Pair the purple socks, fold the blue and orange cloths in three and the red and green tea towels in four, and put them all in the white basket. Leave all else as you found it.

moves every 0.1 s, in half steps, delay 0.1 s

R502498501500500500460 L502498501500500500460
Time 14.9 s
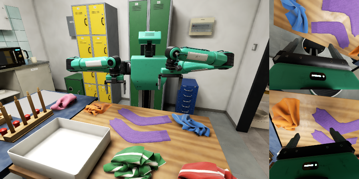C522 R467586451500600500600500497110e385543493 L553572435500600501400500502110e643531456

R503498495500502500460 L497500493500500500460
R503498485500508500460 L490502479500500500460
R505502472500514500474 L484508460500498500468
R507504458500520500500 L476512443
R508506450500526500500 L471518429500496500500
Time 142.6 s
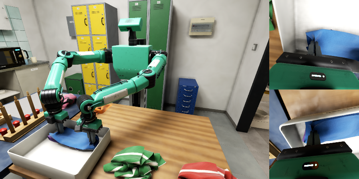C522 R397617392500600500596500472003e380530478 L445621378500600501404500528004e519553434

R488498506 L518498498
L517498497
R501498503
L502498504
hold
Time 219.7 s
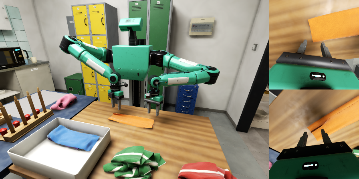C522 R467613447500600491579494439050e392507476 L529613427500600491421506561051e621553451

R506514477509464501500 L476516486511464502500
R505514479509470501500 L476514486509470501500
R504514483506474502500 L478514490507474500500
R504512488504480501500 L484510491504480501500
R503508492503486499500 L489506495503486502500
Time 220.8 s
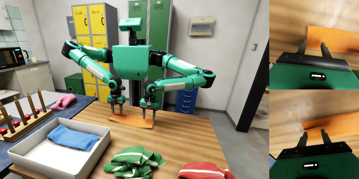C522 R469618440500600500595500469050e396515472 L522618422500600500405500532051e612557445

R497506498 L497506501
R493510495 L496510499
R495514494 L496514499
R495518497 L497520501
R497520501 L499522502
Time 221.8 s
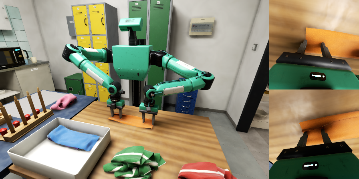C522 R468625438500600500595500469050e396520470 L521625421500600500405500532051e611560445

hold
R499506502
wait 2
R502508501500500500490 L496506502500500500490
R504508501500500500490 L492506504500500500490
R506508502499500497490 L495506504500500500495
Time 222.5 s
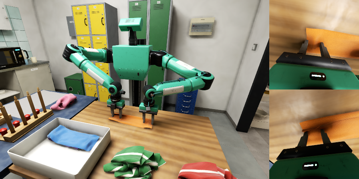C522 R468625438499600500595501468040e397520470 L520625422500600500405500532041e610560445

R504508501499500497500 L498506503
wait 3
R501508503
hold
hold
R504508501499500497490 L495506504502500501490
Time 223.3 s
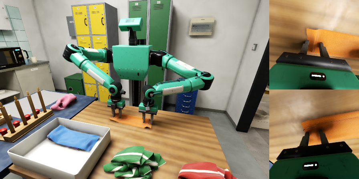C522 R468625438499600500595501468037e397520470 L520625422500600500405500532038e610560445

R507508500 L491506506500500500490
R506508502500500500497 L494506505500500500497
hold
R503508502499500497500
hold
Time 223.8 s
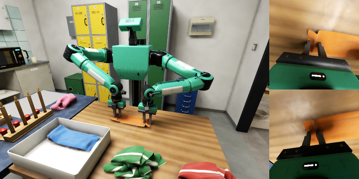C522 R469625437499600500595501468025e398520469 L519625422500600500405500532026e609561444

R501508503
hold
hold
R504508501500500500490 L495506504500500500490
R507508500 L492506504500500500490
R506508502499500497497 L494506505500500500496
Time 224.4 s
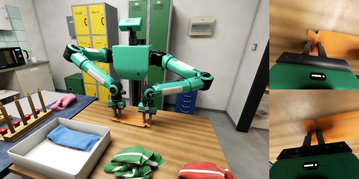C522 R470625437499600500595501468016e399520469 L519625422500600499405500532017e609561444

hold
R501508503 L498506503
hold
hold
hold
R503508502500500500493 L495506504502500501493
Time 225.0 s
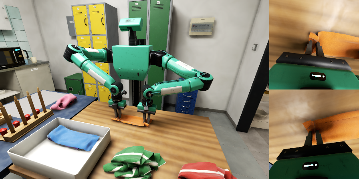C522 R470625437500600500595500468014e399520469 L518625422500600499405500532015e608561444

R506508502500500500493 L492506504502500501493
R504508501501500498495 L494506505500500500495
hold
R501508503
hold
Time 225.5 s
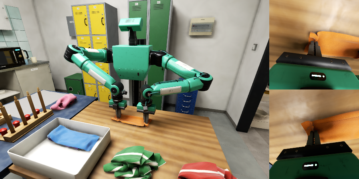C522 R471625437500600500595500468003e400521469 L517625423500600499405500532003e608561444

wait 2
R499504502 L501502503
R498498503 L501498503
R498492503 L501490503
R498484503 L502482501
R497476505 L502476501
R497472505e497482505 L503472502
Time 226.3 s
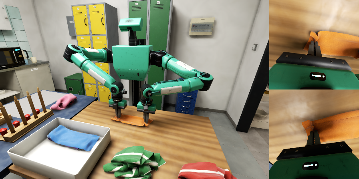C522 R471623437500600500595500468003e398519470 L518623422500600500405500532003e609560444

R495472504 L503472502
R495474504 L502474501
R495478504 L503478499
R493482503 L503482499e498488496
R493486503 L504486501e499488497
